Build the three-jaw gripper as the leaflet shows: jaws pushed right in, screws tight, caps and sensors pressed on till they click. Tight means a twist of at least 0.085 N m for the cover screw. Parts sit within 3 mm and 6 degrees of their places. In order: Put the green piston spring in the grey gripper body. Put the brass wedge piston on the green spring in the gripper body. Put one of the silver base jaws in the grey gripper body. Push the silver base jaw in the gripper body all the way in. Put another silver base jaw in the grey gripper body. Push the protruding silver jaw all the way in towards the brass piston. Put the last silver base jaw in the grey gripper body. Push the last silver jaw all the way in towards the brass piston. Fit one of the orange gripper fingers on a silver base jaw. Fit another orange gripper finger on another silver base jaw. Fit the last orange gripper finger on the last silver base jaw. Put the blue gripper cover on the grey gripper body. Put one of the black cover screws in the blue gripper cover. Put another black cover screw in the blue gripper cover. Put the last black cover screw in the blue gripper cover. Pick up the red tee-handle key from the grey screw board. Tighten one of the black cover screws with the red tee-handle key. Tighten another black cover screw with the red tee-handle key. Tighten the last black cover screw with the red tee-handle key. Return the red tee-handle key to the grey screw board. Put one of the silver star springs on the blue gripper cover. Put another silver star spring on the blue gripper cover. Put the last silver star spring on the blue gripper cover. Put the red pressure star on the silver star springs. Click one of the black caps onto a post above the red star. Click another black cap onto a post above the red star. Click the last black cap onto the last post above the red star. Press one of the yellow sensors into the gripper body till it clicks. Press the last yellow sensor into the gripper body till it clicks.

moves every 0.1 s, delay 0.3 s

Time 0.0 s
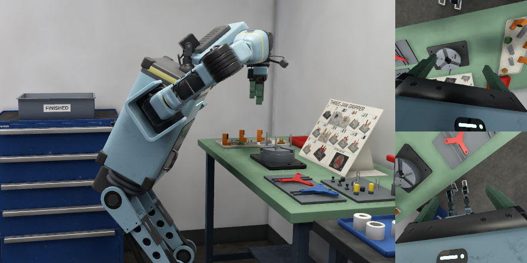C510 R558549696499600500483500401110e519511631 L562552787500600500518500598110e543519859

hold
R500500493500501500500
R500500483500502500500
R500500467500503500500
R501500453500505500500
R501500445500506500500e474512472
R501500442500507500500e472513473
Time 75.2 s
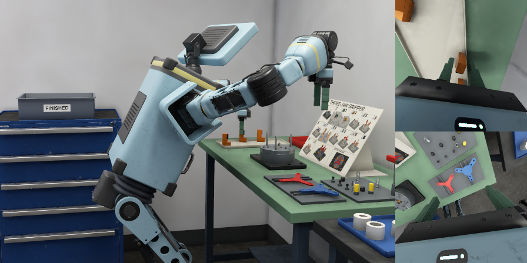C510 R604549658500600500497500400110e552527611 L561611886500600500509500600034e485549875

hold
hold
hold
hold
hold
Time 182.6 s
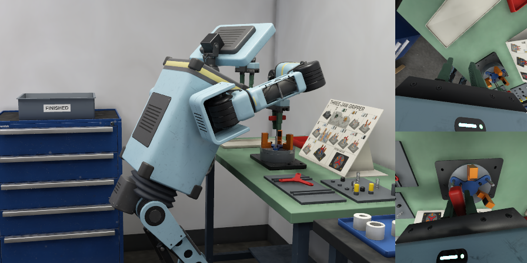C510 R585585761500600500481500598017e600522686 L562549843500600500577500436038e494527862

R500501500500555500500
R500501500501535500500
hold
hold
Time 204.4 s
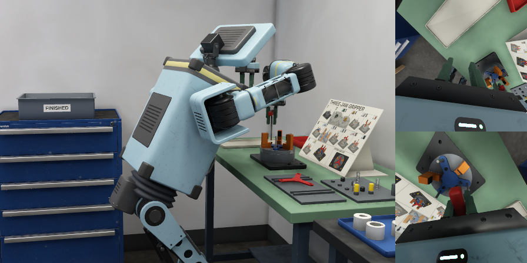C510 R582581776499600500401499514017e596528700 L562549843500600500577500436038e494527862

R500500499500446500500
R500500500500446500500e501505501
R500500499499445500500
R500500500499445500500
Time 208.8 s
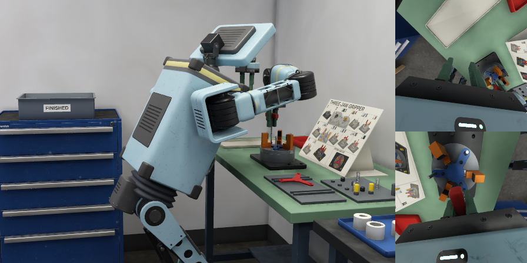C510 R582584776500600499403499475017e597532701 L562549843500600500577500436038e494527862

R500501501501559500500
R500501501500559500500
R500501501500559500500e495488500
R500501501500559500500
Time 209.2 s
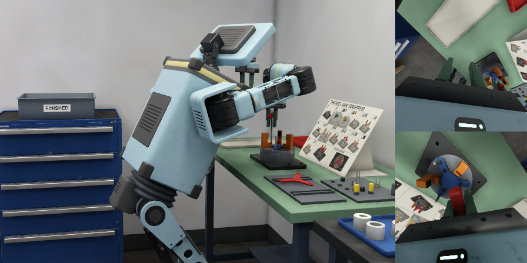C510 R582584776500600499413500550017e596528701 L562549843500600500577500436038e494527862

R500501501501559500500
R500501501501559500500
R500501501501559500500
R500501501500555500500e492485500
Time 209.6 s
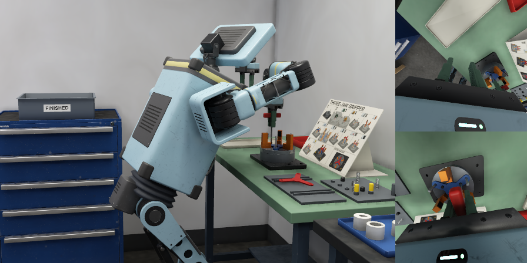C510 R582584777500600499495501600017e594522701 L562549843500600500577500436038e494527862

R500501501500534500500
R501500500501512500500
R501500500501502501500
hold
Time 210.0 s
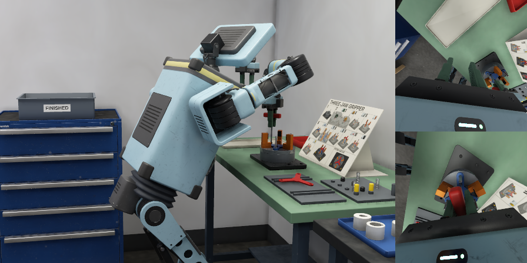C510 R582584776500600499565501576017e591517701 L562549843500600500577500436038e494527862

hold
R500496501500497499500
R500491501500493499500
R500492501501489500500
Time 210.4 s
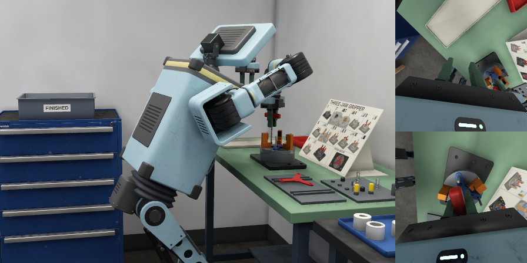C510 R582584776499600499573501568017e591517701 L562549843500600500577500436038e494527862

R500496500500483500500
R500499500500468500500
R499500500500454500500
R499500500500448500500
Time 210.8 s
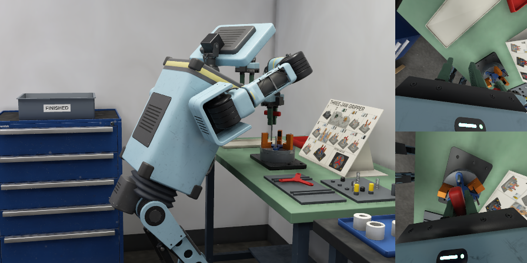C510 R582582777500600500566500575017e591516700 L562549843500600500577500436038e494527862

R499500500500446500500
R499500500500445500500
R499500500500445500500
R500501500500446500500
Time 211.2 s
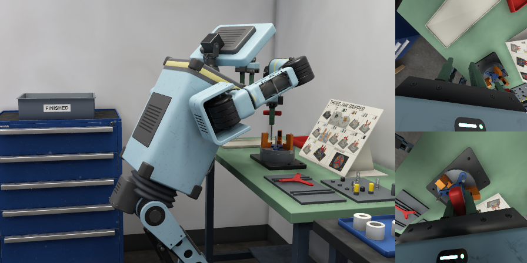C510 R582581777499600500511500599017e593520700 L562549843500600500577500436038e494527862

R500500500500446500500
R500500499500446500500
R499500499500445500500e502506500
R499500499500445500500
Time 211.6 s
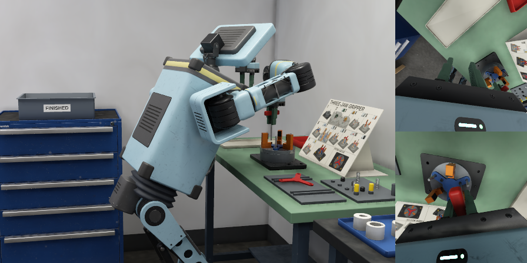C510 R582581777499600500435500576017e595526701 L562549843500600500577500436038e494527862

R500500500500446500500
R501501499500446500500
R500500499500445500500
R500500499500445500500
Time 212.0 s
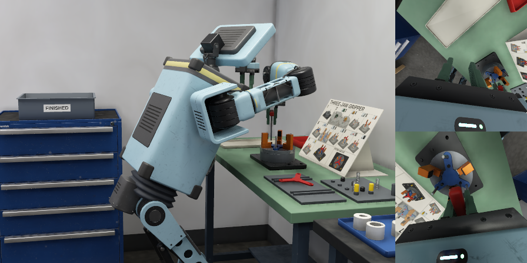C510 R581581776499600500400499494017e597531701 L562549843500600500577500436038e494527862

R500500500500446500500
R501500500500446500500
R501500500500445500500
R501500500500445500500e501503499
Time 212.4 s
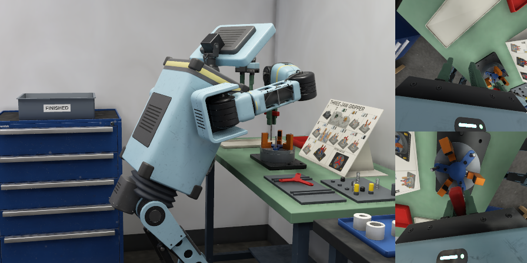C510 R581581776499600500429499430017e598534701 L562549843500600500577500436038e494527862

R500500499500446500500
R501500500499446500500
R501500500499445500500
R500500501500445500500
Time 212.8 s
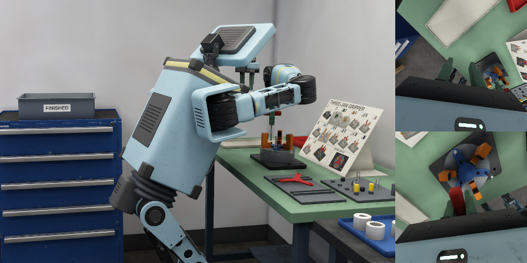C510 R582582776500600500513500401017e598537701 L562549843500600500577500436038e495527862

R500500501500447500500
R500500500500456500500
R500501500500467500500
R500503500500481500500
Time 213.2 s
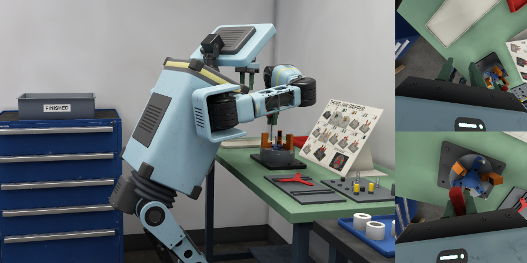C510 R582581776500600500575500434017e599539702 L562549843500600500577500436038e495527862

R500505500
R500507500
R500506500500504500500
R500504500500525500500
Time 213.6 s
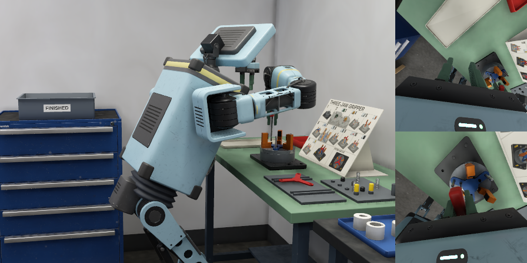C510 R582582776500600500598500478017e599541702 L562549843500600500577500436038e495527862

R500502500500547500500
R500502500500557500500e500494497
R499502500500559500500
R499502500500560500500
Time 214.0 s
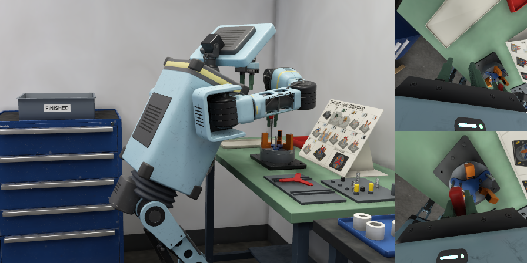C510 R582584776500600500594500465017e599541702 L562549843500600500577500436038e495527862

R499502500500560500500
R499502500500559500500
R499502500501559500500
R499502500501560500500e499491499
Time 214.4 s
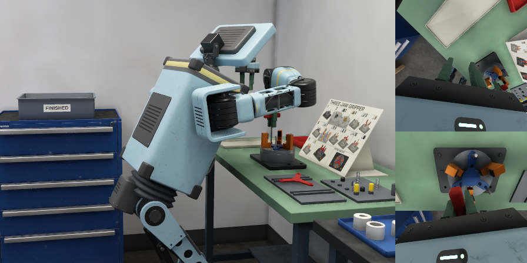C510 R582584776500600499523499403017e599538702 L562549843500600500577500436038e494527862

R499501500500560500500
R499501501500560501500
R499501501500560500500
R499501501500559500500
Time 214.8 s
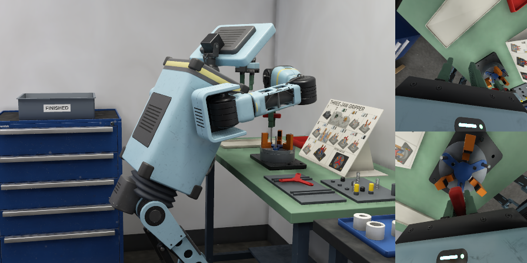C510 R582584776500600500439500421017e598535701 L562549843500600500577500436038e494527862

R499501501501559500500
R499501501501559500500
R500501501501559500500
R500501502501559501500e497489499
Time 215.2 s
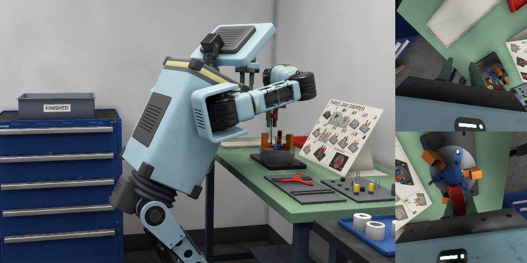C510 R582584776500600499401500486017e597533701 L562549843500600500577500436038e494527862

R500501502500560501500
R500501501500559500500
R500501501501559500500
R501501501501559500500
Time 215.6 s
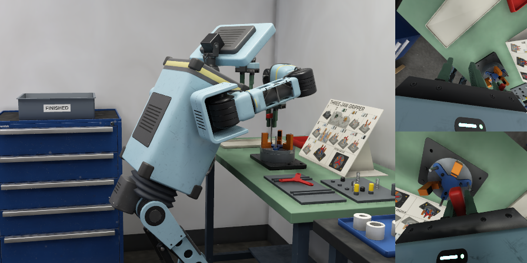C510 R582584776499600499435500576017e596528701 L562549843500600500577500436038e494527862

R501501501500559500500
R500501501500559500500
R500501500501555500500
R500501500501534500500
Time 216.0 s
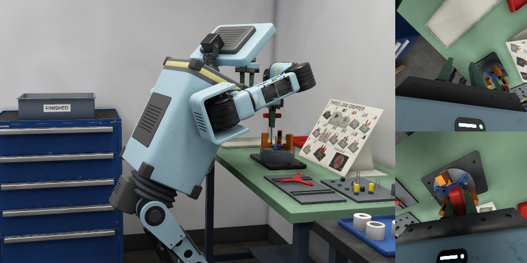C510 R582584777499600499517501598017e594524701 L562549843500600500577500436038e494527862

R500501501500512500500
R500501501500502500500
hold
R500500500
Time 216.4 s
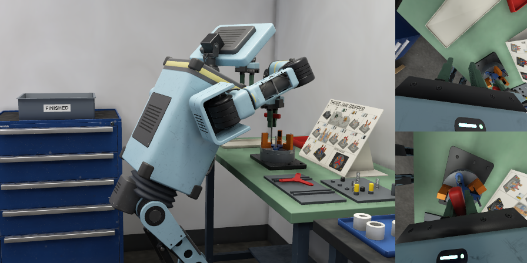C510 R582584776500600500573501569017e593521701 L562549843500600500577500436038e494527862

R500496501501497500500
R500492501500493500500
R500492501500489500500
R500496500500483500500
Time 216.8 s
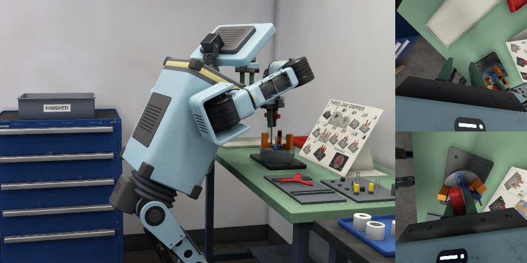C510 R582584776500600499573501569017e593520701 L562549843500600500577500436038e494527862

R500498500500468500500e502504499
R500500500500453500500
R500500500500447500500
R499500500500446500500
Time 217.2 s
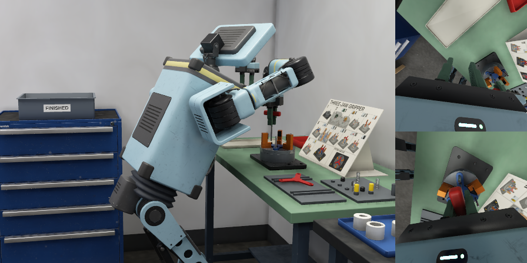C510 R582582777500600499561501580017e593521701 L562549843500600500577500436038e494527862

R499500500500446500500
R499500500500445500500
R499500499500445500500
R500500499500446500500
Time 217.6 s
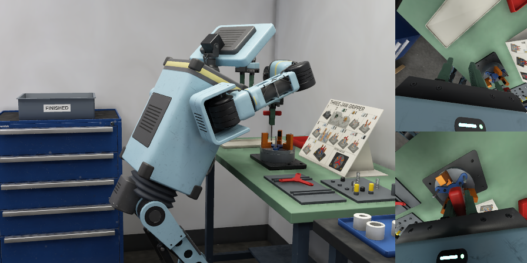C510 R582582777500600500490500600017e595525701 L562549843500600500577500436038e495527862

R500500499500446500500e502507502
R500500500500445500500
R499500499500445500500
R500501499500446500500
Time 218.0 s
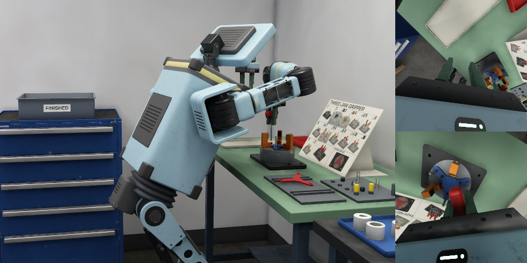C510 R581582777499600500415500553017e597530701 L562549843500600500577500436038e494527862

R500500499500446500500
R500500499500446500500
R500500499500445500500
R501500500500445500500
